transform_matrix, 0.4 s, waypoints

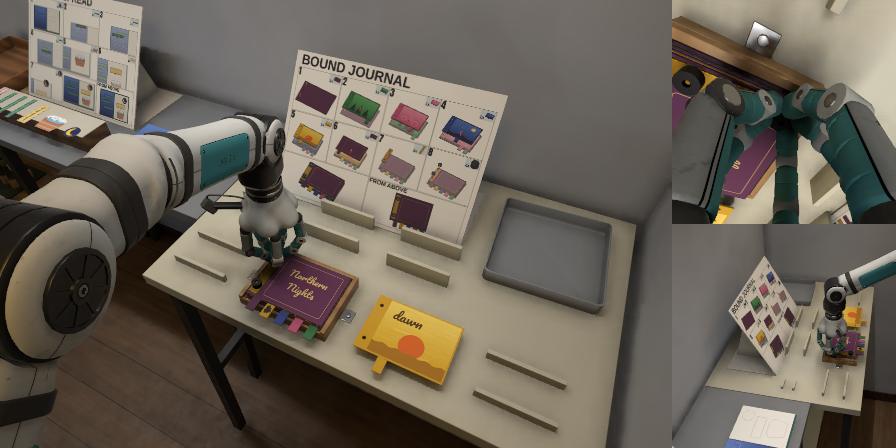R 593 402 51, 0 0 -100, 100 -7 0, 13, tips 0 -14 145, 10 -5 144, 9 10 145, -8 15 146, -13 -10 145. Base. Camera 347 -121 703, 41 56 -72, 78 -62 -3
matrix: 0.066 0.998 -0.004 0.593 0.998 -0.066 0.003 0.402 0.003 -0.004 -1.000 0.051; gripper: 0.013; thumb: 0.000 -0.014 0.145; index: 0.010 -0.005 0.144; middle: 0.009 0.010 0.145; ring: -0.008 0.015 0.146; little: -0.013 -0.010 0.145
base: 0.000 0.000 0.000

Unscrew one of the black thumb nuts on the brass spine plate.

matrix: 0.068 0.998 -0.004 0.593 0.998 -0.068 0.003 0.402 0.003 -0.005 -1.000 0.050; gripper: 0.023; thumb: 0.000 -0.018 0.145; index: 0.014 -0.006 0.144; middle: 0.012 0.013 0.145; ring: -0.011 0.019 0.146; little: -0.017 -0.011 0.146
